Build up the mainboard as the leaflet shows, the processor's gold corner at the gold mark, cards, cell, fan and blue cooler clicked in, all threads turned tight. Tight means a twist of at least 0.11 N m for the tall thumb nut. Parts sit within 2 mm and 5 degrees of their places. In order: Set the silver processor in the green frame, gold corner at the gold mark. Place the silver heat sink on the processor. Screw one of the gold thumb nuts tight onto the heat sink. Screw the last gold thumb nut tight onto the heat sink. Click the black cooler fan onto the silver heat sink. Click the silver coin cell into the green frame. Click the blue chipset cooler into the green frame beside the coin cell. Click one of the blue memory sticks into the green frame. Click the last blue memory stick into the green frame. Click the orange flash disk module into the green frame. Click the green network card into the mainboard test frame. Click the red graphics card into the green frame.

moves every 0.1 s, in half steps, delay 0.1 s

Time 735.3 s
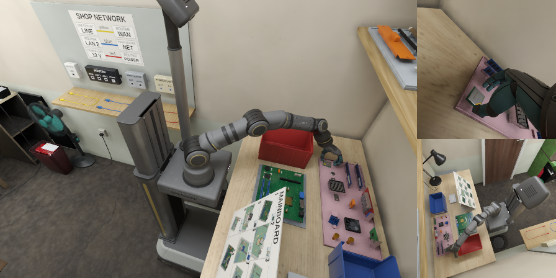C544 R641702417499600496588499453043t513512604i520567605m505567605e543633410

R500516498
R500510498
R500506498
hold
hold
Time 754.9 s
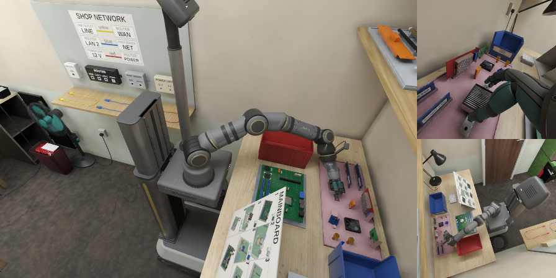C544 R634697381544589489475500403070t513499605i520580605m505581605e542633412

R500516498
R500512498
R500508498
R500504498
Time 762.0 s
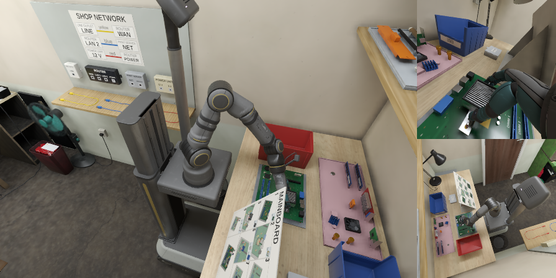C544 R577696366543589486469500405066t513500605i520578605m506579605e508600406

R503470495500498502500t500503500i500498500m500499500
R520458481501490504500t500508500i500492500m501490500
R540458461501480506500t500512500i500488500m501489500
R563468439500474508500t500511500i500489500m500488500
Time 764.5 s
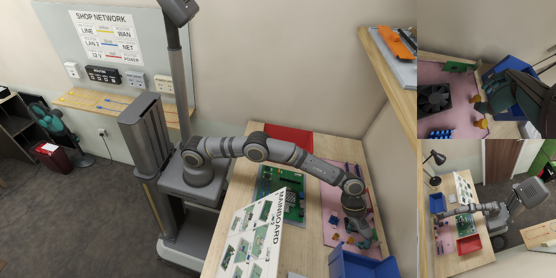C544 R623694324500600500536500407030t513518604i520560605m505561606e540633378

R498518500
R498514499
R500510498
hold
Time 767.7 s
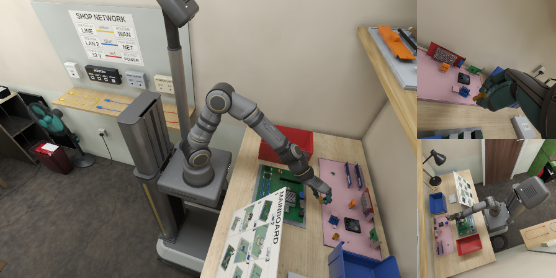C544 R598679357527596491564475427010t513527604i520549605m505550605e509599403

R435508582498474509500
R443508571500474516500
R455510558502476526500
R466512545504476532500
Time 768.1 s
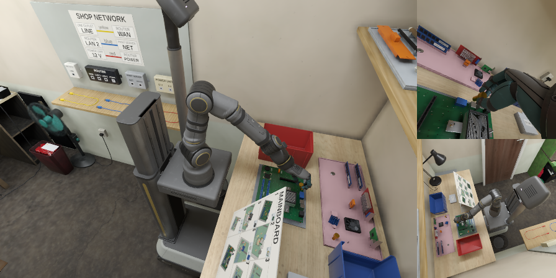C544 R586681372522597494576479439010t513527604i520549605m505550605e492595398

R477516532506478534500
R488520519506480532500
R496520507504484524500t500509497i499497499m500495497
R499518502t500507498m500496498
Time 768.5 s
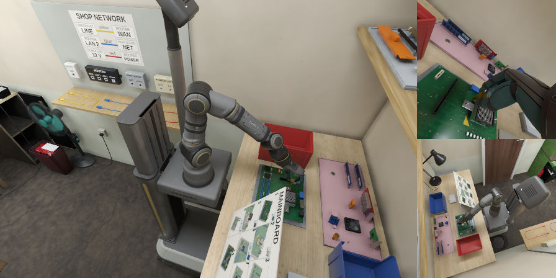C544 R582684378503600499586497450010t513527604i520549605m505550605e490595396

R500512500
R500508500
R500506500
R500506498
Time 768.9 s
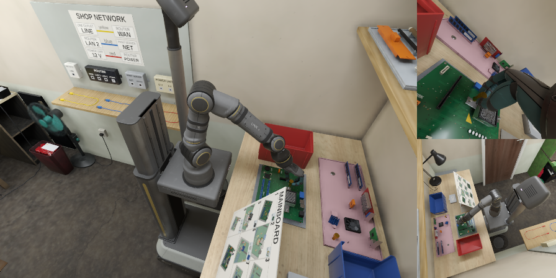C544 R581686378500600500588500452010t513527605i520550605m505550605e493595398

hold
hold
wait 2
R501506498
R501510496
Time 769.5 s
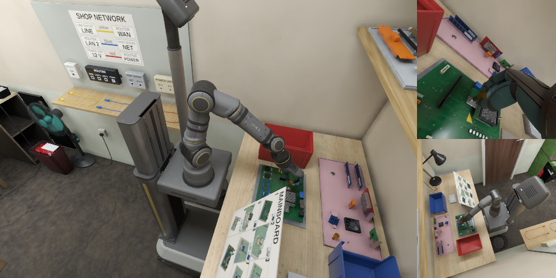C544 R581687378500600500588500452010t513527605i520550605m505550605e494595399

R501512496
R501510498
R500512500
R500514500
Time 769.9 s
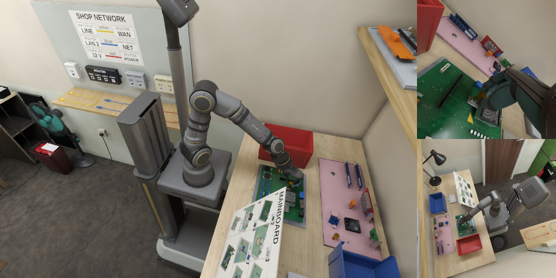C544 R581689378500600500588500452010t513527605i520550605m505550605e495595400

R500514500
R502512500
hold
hold
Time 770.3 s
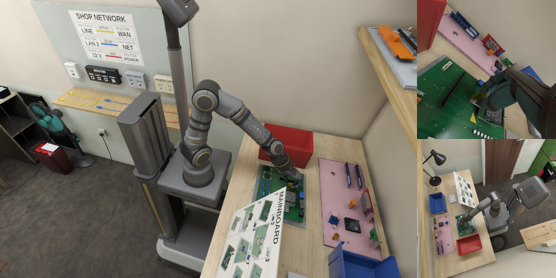C544 R581691378500600500588500452010t513527605i520550605m505550605e497596401

Rt500509497m500495497
Rt500510497i499496499m500494497
Rt500511497
R500502498500506500500t500513496i499495498m499494497
R500502498502532500500t500515495i499494498m499493497
R500502498502564500500m499492497
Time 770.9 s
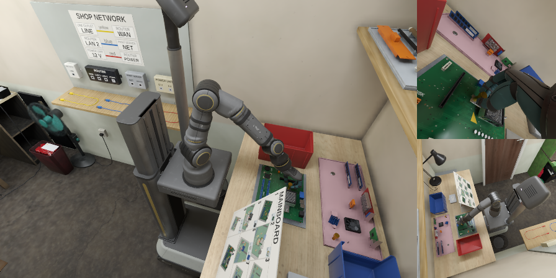C544 R581692378500600500586500450010t513527604i520549605m505550604e497596401

R501502498500596500500
R501502498498614500500
R500502498498624500500
R500502498500626500500e580552573
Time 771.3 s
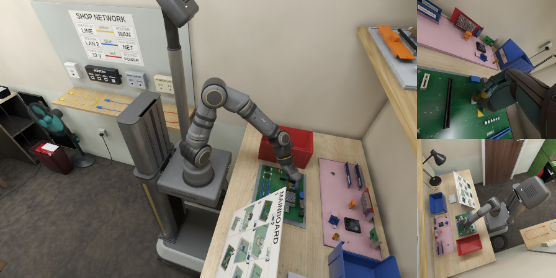C544 R582691378500600500543500410009t512527604i520549605m505549604e503598409

R500502498500626500500
R500502500500626500500
R500502500500626500500
R500502500502626500500
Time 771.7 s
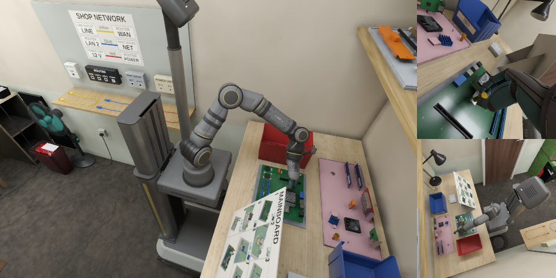C544 R582691378500600499464500407009t512527604i520549605m505549605e518608420

R500502500502626500500
R500504500502620501500t503515495m500492496
R500502500502588501500
R500502500t502511497i499496499m500494497
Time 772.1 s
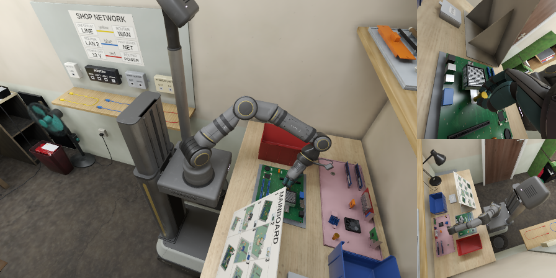C544 R582692378500600500409500459009t512527604i520549605m505549605e533621418

R500502500500488500500t500504499i500498499m500498499
R500502500500442500500t499499500i500501500m499500500
R500502500500406500500t499499500m500501500
R500502500500386500500t499498500i500502500m500502500
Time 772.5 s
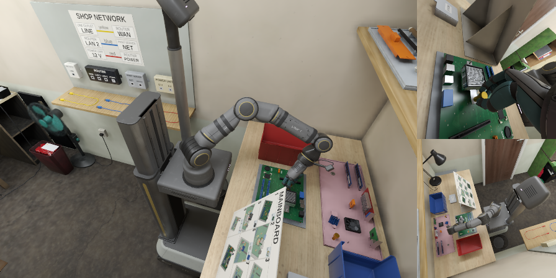C544 R582692378500600500411500455011t513526604i520550605m505550605e533621417

R500500500500376500500t500498500i500502500m500503500
R500498498500374500500t500498500i500502500
R500498498500376500500t500499500
R500498498500376500500i500502500m500502500
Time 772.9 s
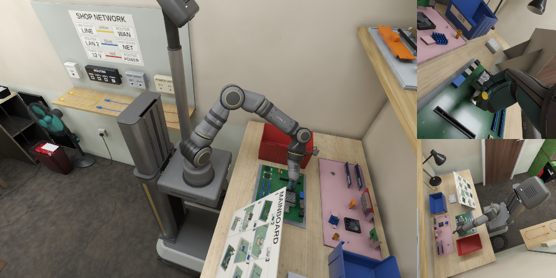C544 R581692378500600500476500403017t512524604i520552605m505553605e520610421

R502500500500376500500
R502500500500376500500t501500500i500502500
R500500500500380500500
R500500500500386500500t501502500i500499500
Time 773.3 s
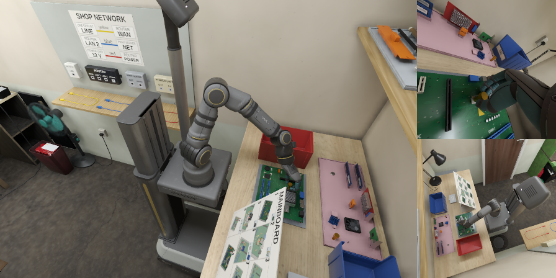C544 R582692378499600500553500415019t512524604i520555605m505555605e505599412

R500500498500414498500t500505500i500496500m501496500
R501498498500452498500
R501500498502504500500t500505500i500496500
R501500498502550500500t500499500i500496501m500496501
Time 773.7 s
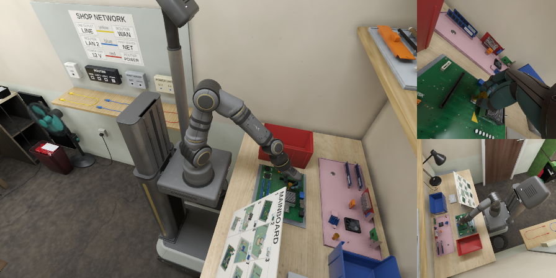C544 R581692378500600500586500449013t513526605i520552605m506552605e498596402

R501500498500590500500t500503499i499500500m499500500
R501498498498612500500t501509498i499498499m499498499
R502498500500622500500t502516495i498495497m500496497
R502500500500624500500t503517494i499494497m500495497
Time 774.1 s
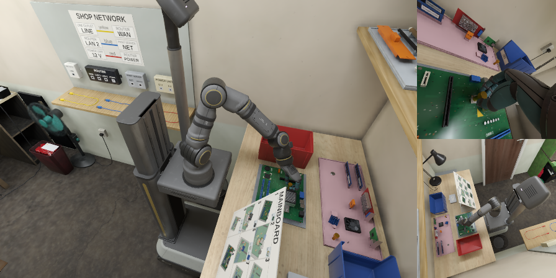C544 R581692378500600500546500411011t511527605i520551605m505550605e503598409

R502500500500626500500t504517494i499494498m500495498
R502500500500626500500
R501500498500626500500
R501500498500626500500t505515495i499493498
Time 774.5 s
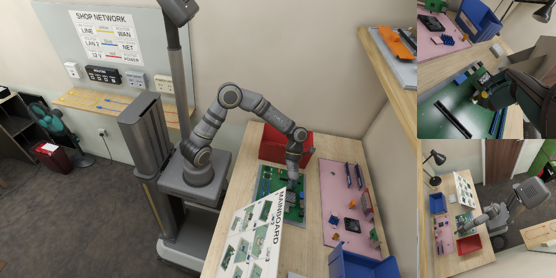C544 R581692378500600500467500406009t511528604i520551605m505550604e517608420

R501500498502626500500
R501500496502622500500
R501500496502592500500
R501500496502554501500t504513496i498494498m500496498
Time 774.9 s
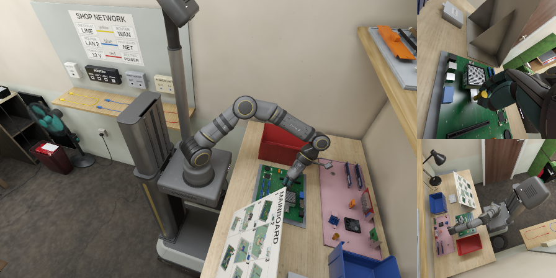C544 R582692378500600499410500457009t511529604i521551605m505550604e532620418

R499500496502498500500t502505498i499497499m500498499
R499500496502450500500t500499500i500501500m500501500
R499498496500412500500t500499500m500501500
R501498496500390500500t500499500i500502500m500502500
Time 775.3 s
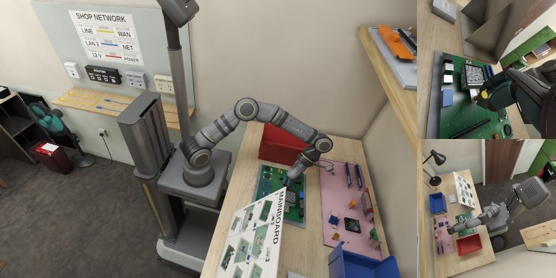C544 R581692378500600500413500451012t512527604i520552605m505550604e534621417

R501498498500378500500t500499500i500503500m500503500
R500500498500374500500t500498500m500503500
R500500498500376500500
R500500498500376500500m500500501
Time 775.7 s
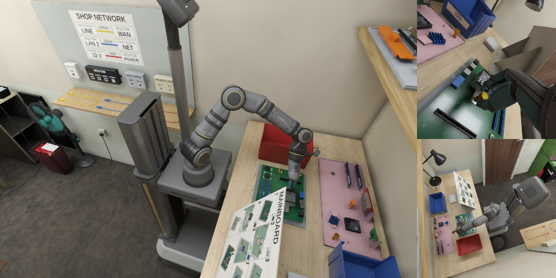C544 R582692378500600500472500404017t512524605i520555605m505554604e521610421

R500498500500376500500m500499500
R500500500500376500500
R500500500500378500500
R500500500502382500500t501501500i499499500m500501501
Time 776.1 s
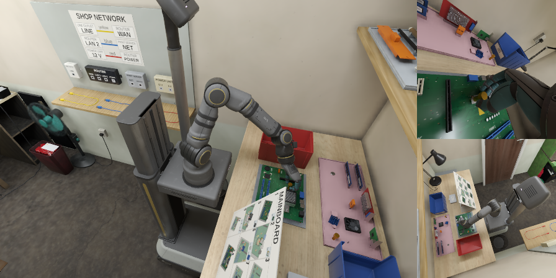C544 R581692378499600500550500413018t512524605i521555605m505553604e506600412

R500500498501408498500t501506500i499494500m500497501
R501498498500444498500m500496501
R501498498500494498500t501505500i500494500m500495500
R501500498500542500500t500502499i500498499m500499499
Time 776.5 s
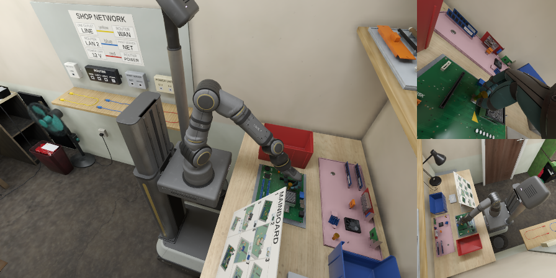C544 R581692378500600500586500450012t512527605i520551606m505551606e498596402

R501500498500582500500t501509497i499496498m500497498
R502498500500608500500t502514495i499493497m500494497e550524572
R502498500500622500500t503517494i499492497m500493497
R502498500500626500500
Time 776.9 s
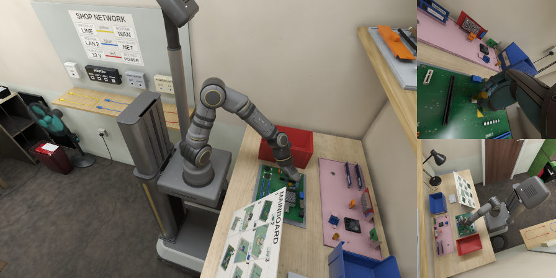C544 R581692378500600500549500413010t512528604i520550605m506550605e502598409

R501498498500626500500
R501498498500624500500
R501498498500624500500m499494497
R501498498500626500500
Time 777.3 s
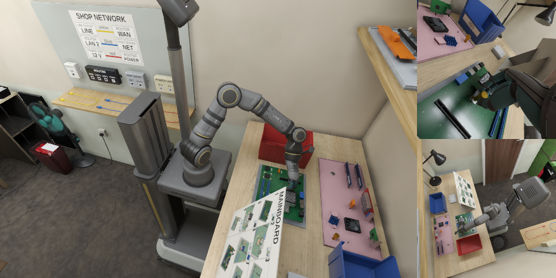C544 R581692378500600500471500404009t511528604i521549605m506550605e517607421

R501498498500626500500
R500500498502626500500
R500498498502600500500
R500498498502564501500
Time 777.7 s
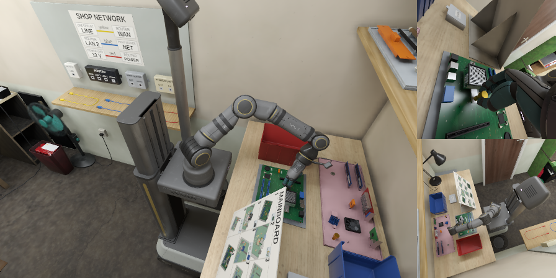C544 R582692378500600499411500454009t511528604i521550605m505550605e532620419

R500498498502528500500
R500498498502510500500
Rt505516495
hold
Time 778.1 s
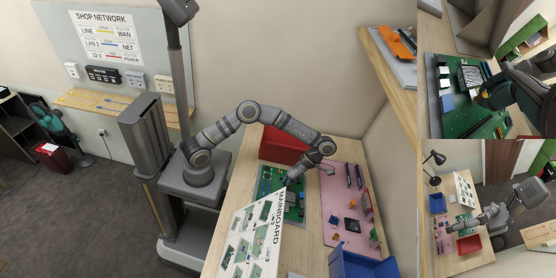C544 R582692378500600500404500472009t512528604i521550605m505550605e536624416

hold
R500496498t503511496i498494498m500496498
R500492498500494500500t501503499i499498500m500499500
R500492498500468500500t500499500i500501500m500501500
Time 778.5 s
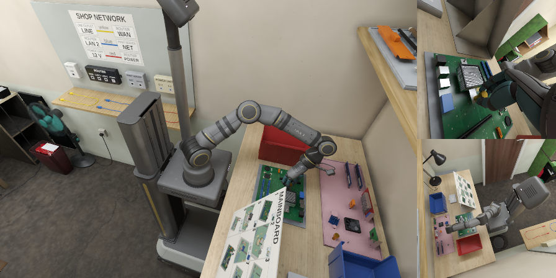C544 R582692378500600500404500472010t512528604i521551605m505550605e536624416

R500494498500436500500t500499500m500501500
R498496499500406500500t500498499i500501499m500501499
R500498498500386500500t500498500i500502500m500502500
R500498498500378500500t499497500i500503500m500503500
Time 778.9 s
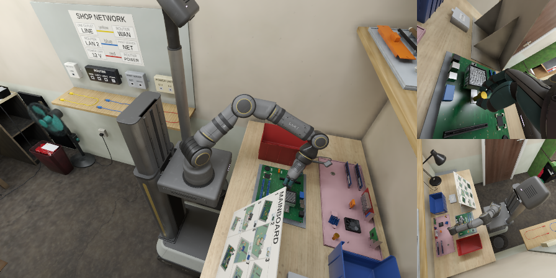C544 R582691378500600500425500434014t512526604i521552605m505552605e531619419

R500498498500376500500
R500498498500376500500t500499500m500501500
R500500500500376500500
R500500500500376498500i499500500
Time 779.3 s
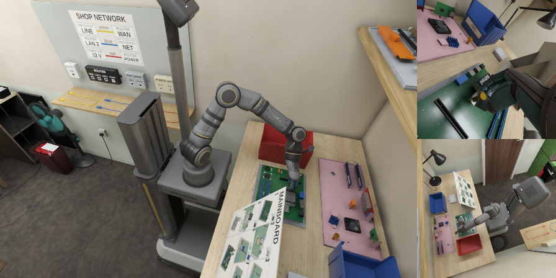C544 R582691378499600500495500400019t512524604i521555605m505555605e516607420

R500500498500376498500
R500500498500380500500
R500502500500386500500t501501500i500499500m500499500
R502500500500414500500t501505500i500495500m500495500
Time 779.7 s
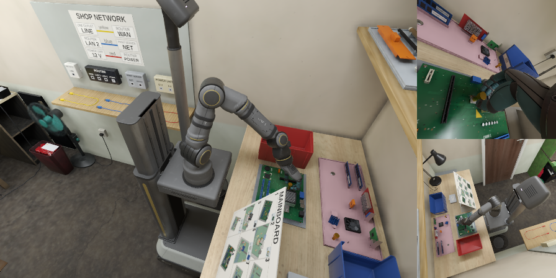C544 R581691378499600500568500427019t512524604i520555605m505555605e501597408

R501498498500450498500
R501498498500504500500t500504500i500495500m500495500
R501498498502550500500t500501500i500499500m500499500
R501498498500590500500t500507498i499497499m500497499
